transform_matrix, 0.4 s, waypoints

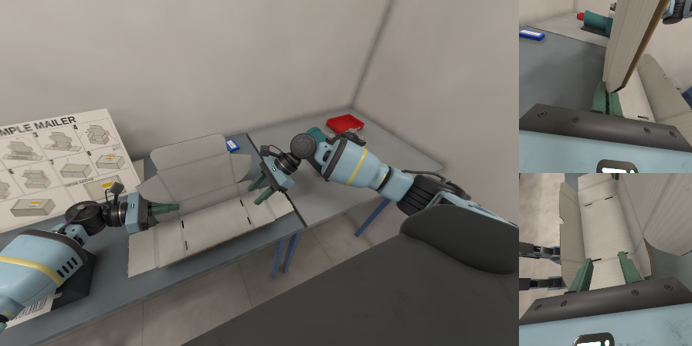R 498 -150 873, 1 71 -70, 100 0 1, 47. L 570 92 851, 0 -96 -27, -100 0 2, 3. Base. Camera 178 -31 1333, 63 -26 -73, -39 -92 0
right matrix: -0.009 1.000 0.006 0.498 0.702 0.002 0.712 -0.150 0.712 0.011 -0.702 0.873; gripper: 0.047
left matrix: 0.020 -1.000 -0.003 0.570 -0.272 -0.003 -0.962 0.092 0.962 0.020 -0.272 0.851; gripper: 0.003
base: 0.000 0.000 0.000

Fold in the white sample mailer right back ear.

right matrix: -0.020 1.000 -0.003 0.545 0.789 0.018 0.615 -0.212 0.615 0.010 -0.789 0.826
left matrix: 0.020 -1.000 -0.001 0.570 -0.267 -0.004 -0.964 0.092 0.963 0.019 -0.267 0.845; gripper: 0.000
